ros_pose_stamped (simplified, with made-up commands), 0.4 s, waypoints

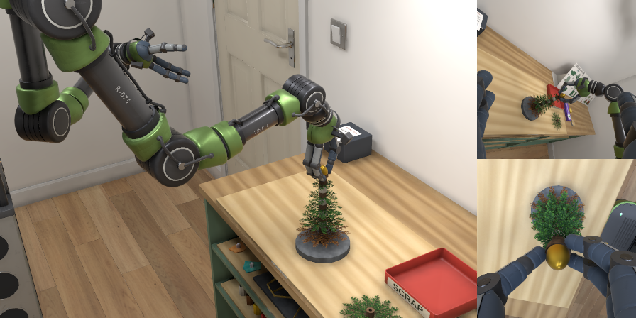R 643 -109 233, 0 0 -100, -93 -37 0, 19, tips 0 -19 146, 12 17 147, -12 17 147. L 448 289 428, 81 -54 -22, -19 -60 77, 126, tips 0 75 145, 12 -74 147, -12 -74 147. Base. Camera -57 -1266 1005, 34 81 -48, 91 -41 -6
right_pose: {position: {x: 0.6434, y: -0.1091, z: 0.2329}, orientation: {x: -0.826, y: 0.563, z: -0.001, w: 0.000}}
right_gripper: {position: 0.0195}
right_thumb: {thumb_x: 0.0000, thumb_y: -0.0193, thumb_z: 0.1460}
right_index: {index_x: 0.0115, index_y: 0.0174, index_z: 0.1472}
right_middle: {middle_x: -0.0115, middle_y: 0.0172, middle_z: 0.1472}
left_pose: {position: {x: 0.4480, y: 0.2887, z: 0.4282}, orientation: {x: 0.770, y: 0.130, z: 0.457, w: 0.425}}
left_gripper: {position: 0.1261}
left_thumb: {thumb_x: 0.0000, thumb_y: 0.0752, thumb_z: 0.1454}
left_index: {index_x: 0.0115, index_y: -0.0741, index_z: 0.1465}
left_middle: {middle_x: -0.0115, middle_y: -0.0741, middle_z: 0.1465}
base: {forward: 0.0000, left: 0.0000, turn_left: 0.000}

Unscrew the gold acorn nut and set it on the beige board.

right_pose: {position: {x: 0.6422, y: -0.1089, z: 0.2323}, orientation: {x: -0.968, y: 0.250, z: 0.000, w: -0.004}}
right_gripper: {position: 0.0016}
right_thumb: {thumb_x: 0.0000, thumb_y: -0.0094, thumb_z: 0.1420}
right_index: {index_x: 0.0115, index_y: 0.0112, index_z: 0.1441}
right_middle: {middle_x: -0.0115, middle_y: 0.0110, middle_z: 0.1441}
left_pose: {position: {x: 0.4481, y: 0.2889, z: 0.4280}, orientation: {x: 0.771, y: 0.129, z: 0.457, w: 0.424}}
base: {forward: -0.0004, left: 0.0004, turn_left: 0.000}
